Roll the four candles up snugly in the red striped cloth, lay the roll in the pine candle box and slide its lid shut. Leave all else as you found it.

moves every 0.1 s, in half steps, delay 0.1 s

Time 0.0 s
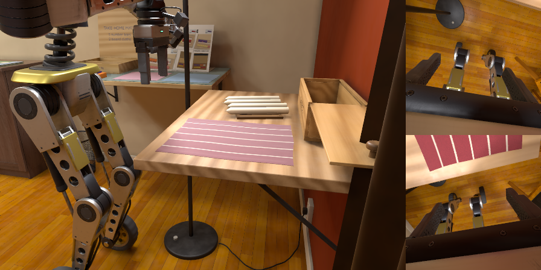C521 R470534441500600500476500403110e425494387 L459544506500600500476500403110e468512573

hold
B495500498
B484500494
B469500488
B456501483
B447501480
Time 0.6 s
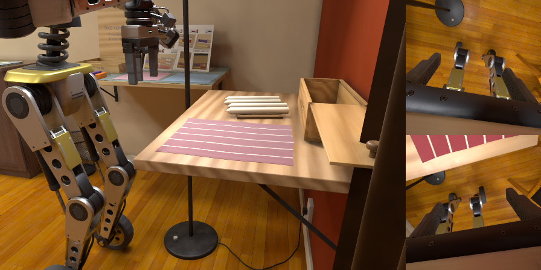C521 R460534441500600500474500403110e416494388 L451544506500600500474500403110e463512573

B444501480
B446501480
B454501483
B466500487
B481500492
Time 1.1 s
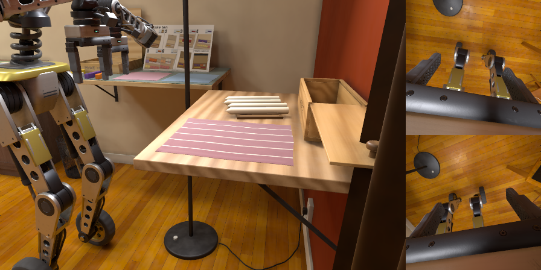C521 R428534444500600500467500406110e381494394 L424544510500600500467500406110e440512576

B495500494
B503500485
B506500469
R498500498 B506500453
L498500498 B507500441
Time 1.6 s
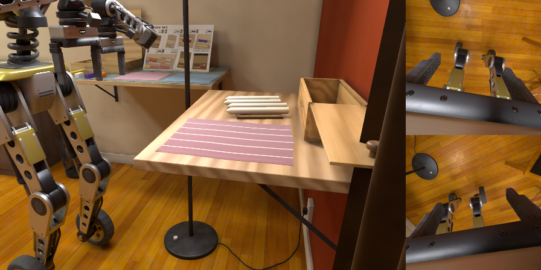C521 R423534441500600500462500407110e370494394 L422544506500600500462500407110e441512572

B507499435
B507499434
R498500500 B507499440
B506500450
B504500464
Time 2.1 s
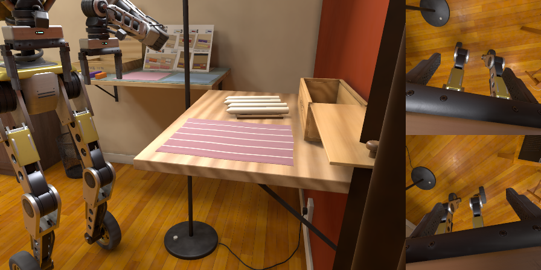C521 R406534423500600500440500420110e345494391 L421544487500600500440500420110e455512547

R502500500 B502500481
B503500496
R502500502 L502500502 B510500504
B520500506
B531500507
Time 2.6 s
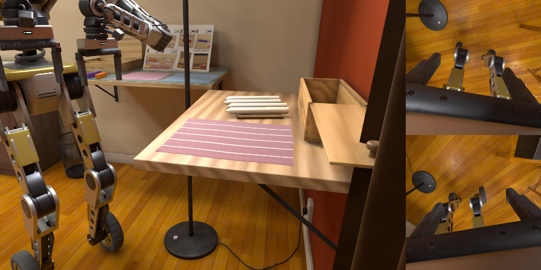C521 R405534419500600500437500423110e340494391 L423544482500600500437500423110e460512539

B540500509
B548501511
B555501513
B560501514
B564501515
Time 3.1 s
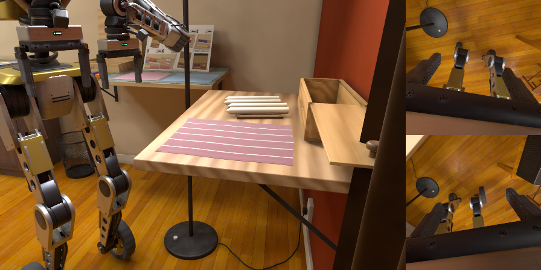C521 R425534407500600500439500420110e362494376 L441544471500600500439500420110e476512529

B566501515
B567501516
B567501516
B565501516
B561501514
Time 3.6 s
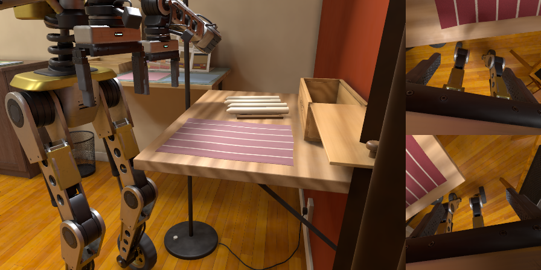C521 R463534388500600500445500417110e399494354 L475544452500600500445500417110e503512514

B556500513
B549500512
B541500510
B533501508
B523501505
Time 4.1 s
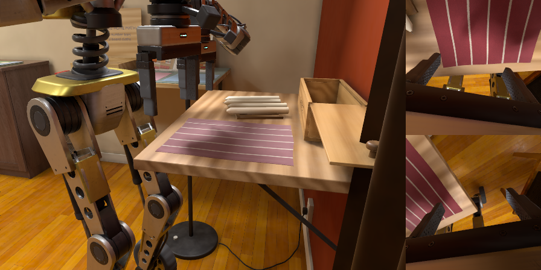C521 R490534376500600500449500414110e429494338 L499544440500600500449500414110e526512503

B513500503
hold
hold
hold
hold
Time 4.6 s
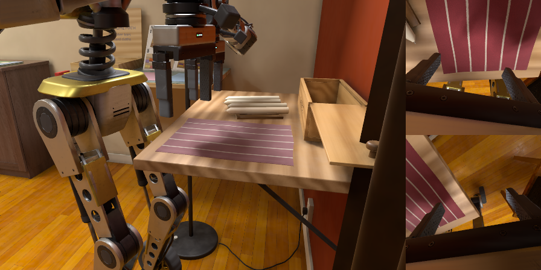C521 R495534374500600500449500414110e436494335 L503544439500600500449500414110e531512501

hold
R513514510500484500460 L522504535500492500496e520468549
R528526521500468500460 L546510572500482500492e530436600
R535530528500462500460 L556512589500478500500e516434621
R531528526500464500460 L554510587500480500496e492444620
R518518514500478500460 L552510585500480500500e478446614
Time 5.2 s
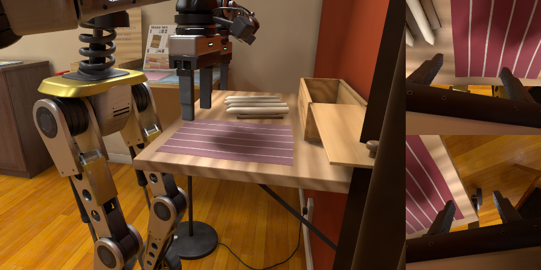C521 R499538377500600500463500407068e441496337 L510545448500600500457500410102e535502518

L552512585500480500496e471438607
L552512587500480500500
L554510585500478500497
L554510585500478500500
L554510585500480500496
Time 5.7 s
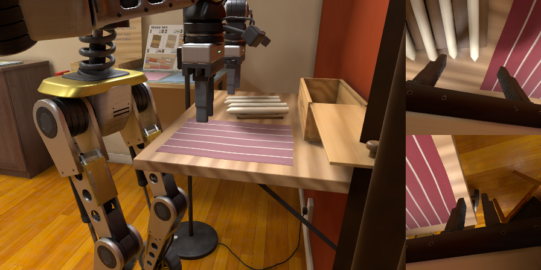C521 R502541379500600500476500403028e443496339 L524548472500600500475500403091e526485546

L552512585502480500500
L552512585502480500496
L554510585500480500500
L551510581500480500500
L530506550500488498500
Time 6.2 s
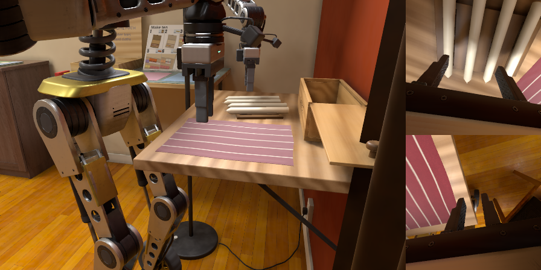C521 R502541379500600500476500403028e443496339 L540551497500600500496500400083e516466558

L510502517
hold
hold
L498522496
L499546494
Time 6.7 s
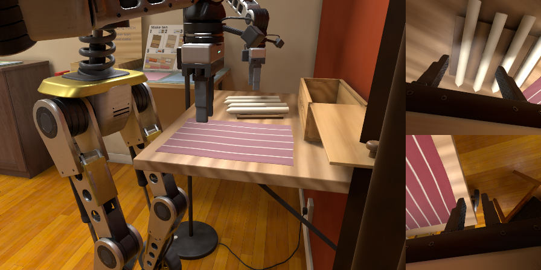C521 R502541379500600500476500403028e443496339 L544552504500600500501500400083e514463560

L501554494
L501550494
L500536496
L500522500
L500510500
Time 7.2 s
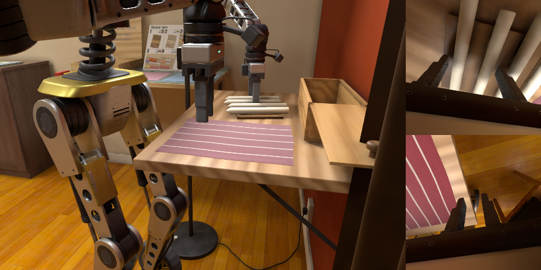C521 R502541379500600500476500403028e443496339 L544564503500600500501500400083e517471557

hold
hold
hold
L500502500
L500504500
hold
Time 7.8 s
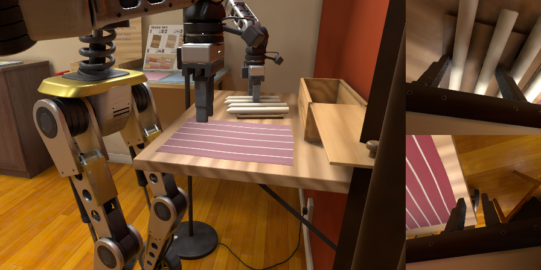C521 R502541379500600500476500403028e443496339 L544566503500600500501500400083e517471557

hold
hold
L500502500
L500504500
L500504500
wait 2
L500496500
L500490500
hold
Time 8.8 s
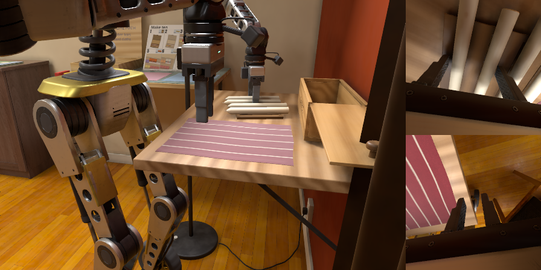C521 R502541379500600500476500403028e443496339 L544566503500600500501500400083e518472557

R500500500
L500500500500500502490
hold
L500500500500500500500
hold
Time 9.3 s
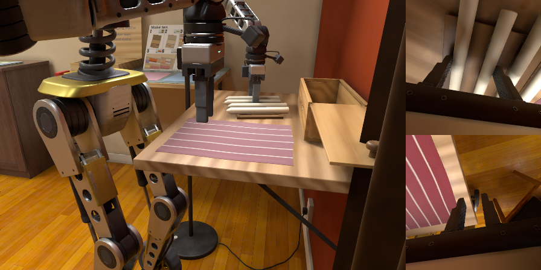C521 R502541379500600500476500403028e443496339 L544565503500600500501500400073e517471557

hold
L500500502500500500490
hold
hold
hold
L500500500500500500490
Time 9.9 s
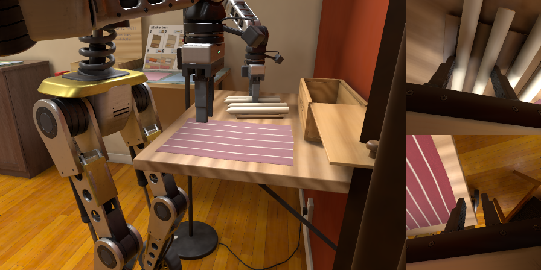C521 R502541379500600500476500403028e443496339 L544565503500600500501500400063e517471557

hold
L500500498500500500490
hold
L500500500500500500494
L500504500
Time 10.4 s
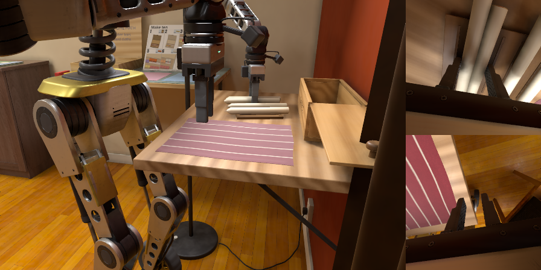C521 R502541379500600500476500403028e443496339 L544565503500600500501500400043e517471557

L500508500
hold
hold
L500504500500500500506
hold
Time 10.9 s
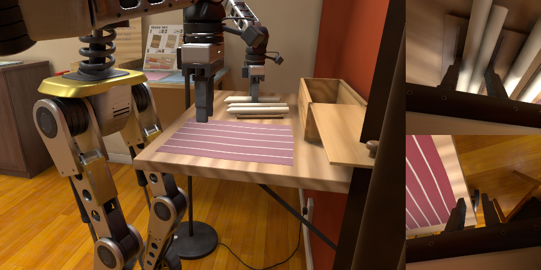C521 R502541379500600500476500403028e443496339 L544566503500600500501500400041e517471557

hold
L500502500
L500500500
L500482500
L500464500
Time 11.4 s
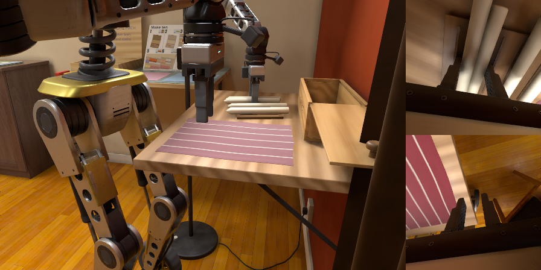C521 R502541379500600500476500403028e443496339 L544566503500600500501500400041e517471557

L499458494500504500500
L495464487500510500500
L491478473500518500500
L485492458500528500500
L482498450500534500500
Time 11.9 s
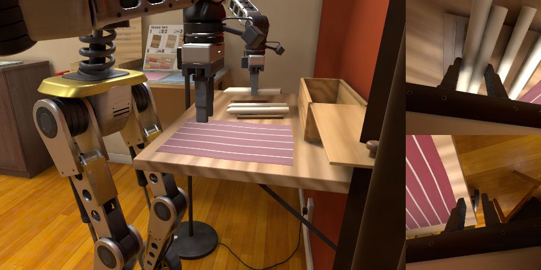C521 R502541379500600500476500403028e443496339 L543557500500600500494500400041e517468558

L482500448500536500500
L482502448500536500500
L482502448500536500500
L480502447500536500500e524536469
L480504447500536500500
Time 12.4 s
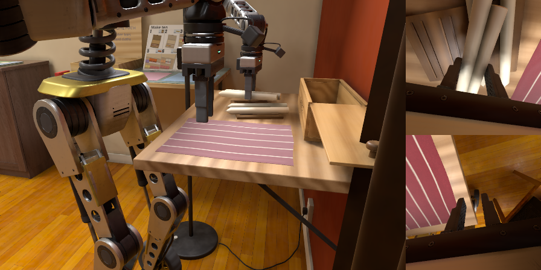C521 R502541379500600500476500403028e443496339 L538557486500600500461500408041e522479552

L480502447500536500500
L480502449500536500500
L480502447500536500500
L480502447500536500500
L482502448500536500500
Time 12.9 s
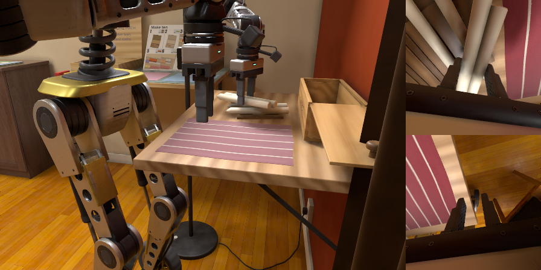C521 R502541379500600500476500403028e443496339 L533558473500600500435500424041e528489542

L482502448500536500500
L480502447500536500500
L480502447498538500500
L480502447498536500500
L482502450500536500500
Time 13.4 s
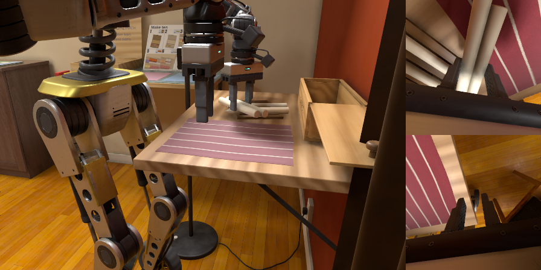C521 R502541379500600500476500403028e443496339 L528559458500600501413500451041e533498528

L482502448500536500500
L482502448500536500500
L480502447500536500500
L480500447500536500500
L480500447500536500500
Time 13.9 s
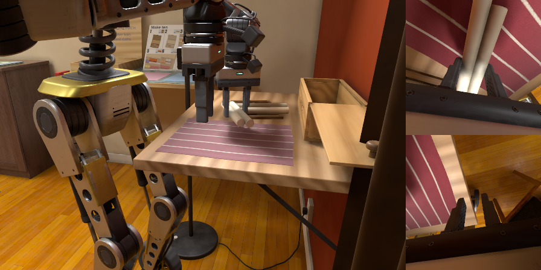C521 R502541379500600500476500403028e443496339 L522560442500600500401500487041e536503513

L482502448498536500500
L482502450498536500500e507498444
L482502452500534500500
L488500468500520500500
hold
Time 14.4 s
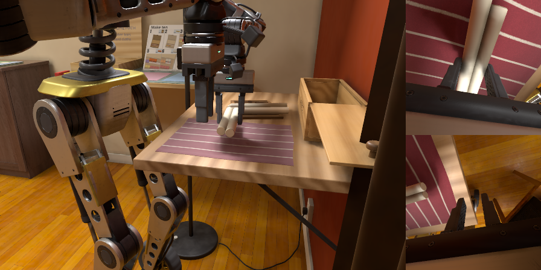C521 R502541379500600500476500403028e443496339 L518560430500600500402500518041e537504498

hold
L500500502500500500500
hold
L500504500
L500522498
